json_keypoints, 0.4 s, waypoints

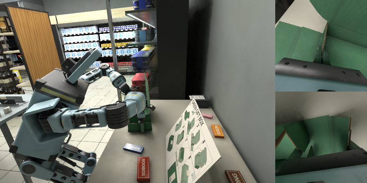R 544 -91 28, 1 8 -100, -12 -99 -9, 110. L 593 193 36, 55 -4 -83, -8 -100 -1, 2. Base. Camera 386 -962 604, 16 92 -35, 98 -20 -7
{"right": {"points": [541.8, -101.3, 147.8, 551.3, -27.1, 33.8, 535.7, -155.3, 22.7]}, "left": {"points": [526.6, 198.0, 135.4, 592.3, 181.9, 35.6, 594.2, 204.3, 35.8]}, "base": [0.0, 0.0, 0.000]}

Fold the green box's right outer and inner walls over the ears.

{"right": {"points": [542.1, -103.6, 132.4, 551.6, -30.2, 17.9, 536.0, -158.4, 7.7]}, "left": {"points": [526.9, 196.7, 127.4, 590.6, 181.3, 26.3, 592.5, 201.2, 26.5]}, "base": [-0.1, -0.1, -0.001]}
